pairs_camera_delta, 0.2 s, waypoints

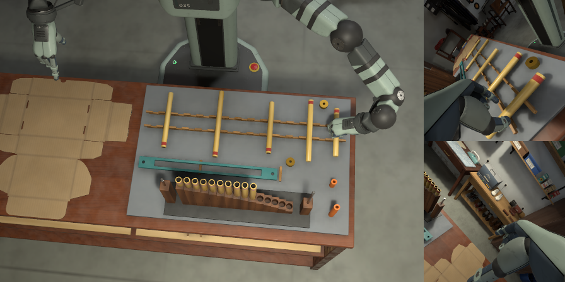R -373 -200 1291, 5 33 94, -10 94 -33, 60, tips 13 -11 103, 13 88 104, 5 37 63, -9 34 56. L 405 -29 1689, 5 34 94, 99 8 -8, 17, tips 13 -18 104, 13 -60 105, 5 -36 62, -8 -34 55. Base. Camera 1664, -5 -33 -94

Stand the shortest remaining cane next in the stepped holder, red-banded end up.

R: position x=+0 y=+0 z=+0 rotation rx=+0.0 ry=+0.1 rz=+0.0 grip=-1 thumb thumb_x=+0 thumb_y=+0 thumb_z=+0 index index_x=+0 index_y=+1 index_z=+0 middle middle_x=+0 middle_y=+0 middle_z=+0 ring ring_x=+0 ring_y=+0 ring_z=+0 | L: position x=-2 y=-1 z=+0 thumb thumb_x=+0 thumb_y=+0 thumb_z=+0 index index_x=+0 index_y=+0 index_z=+0 middle middle_x=+0 middle_y=+0 middle_z=+0 ring ring_x=+0 ring_y=+0 ring_z=-1 | base forward=+0 left=+0 turn_left=+0.0
